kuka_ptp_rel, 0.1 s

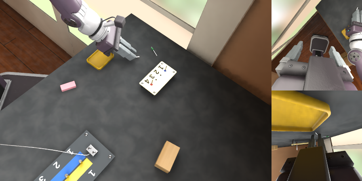R joints -20 47 53 59 -146 28 -16, 598 -60 823, 73 -2 -68, 2 100 0, 11. L joints -9 25 19 97 0 39 9, 456 128 991, 0 0 -100, 0 -100 0, 94. Torso joints 745. Camera 588 -531 1405, 5 49 -87, 100 4 8

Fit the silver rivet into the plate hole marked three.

R: PTP_REL {A1 0.04, A2 0.31, A3 -0.03, A4 -0.25, A5 -0.08, A6 0.01, A7 0.05}
